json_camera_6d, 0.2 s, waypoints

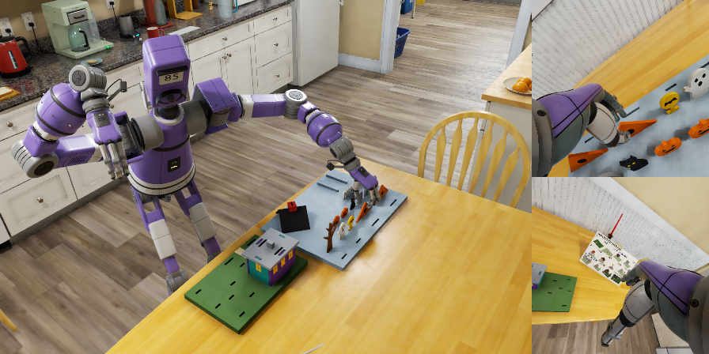R -383 -40 1205, 5 83 56, 43 48 -76, 96, tips 15 -12 123, 21 106 124, 4 106 125, -13 107 122. L 365 94 1698, 11 85 51, -77 -25 58, 26, tips 15 -26 124, 24 -67 125, 6 -68 126, -10 -40 66. Base. Camera 1111, -5 -83 -55
{"right": {"position": [-0.383, -0.040, 1.205], "rotation": [0.902, -0.278, 0.330, 0.428, 0.484, -0.764], "gripper": 0.096, "thumb": [0.015, -0.012, 0.123], "index": [0.021, 0.106, 0.124], "middle": [0.004, 0.106, 0.125], "ring": [-0.013, 0.107, 0.122]}, "left": {"position": [0.365, 0.094, 1.698], "rotation": [-0.628, 0.454, -0.632, -0.771, -0.253, 0.584], "gripper": 0.026, "thumb": [0.015, -0.026, 0.124], "index": [0.024, -0.067, 0.125], "middle": [0.006, -0.068, 0.126], "ring": [-0.010, -0.040, 0.066]}, "base": [0.000, 0.000, 0.000]}

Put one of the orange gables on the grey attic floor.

{"right": {"position": [-0.383, -0.040, 1.205], "rotation": [0.902, -0.278, 0.330, 0.428, 0.483, -0.764], "gripper": 0.096, "thumb": [0.015, -0.012, 0.123], "index": [0.021, 0.106, 0.124], "middle": [0.004, 0.106, 0.125], "ring": [-0.013, 0.107, 0.122]}, "left": {"position": [0.366, 0.102, 1.702], "rotation": [-0.628, 0.455, -0.631, -0.770, -0.250, 0.587], "gripper": 0.026, "thumb": [0.016, -0.025, 0.124], "index": [0.024, -0.067, 0.125], "middle": [0.007, -0.068, 0.125], "ring": [-0.010, -0.040, 0.065]}, "base": [0.000, 0.000, 0.000]}
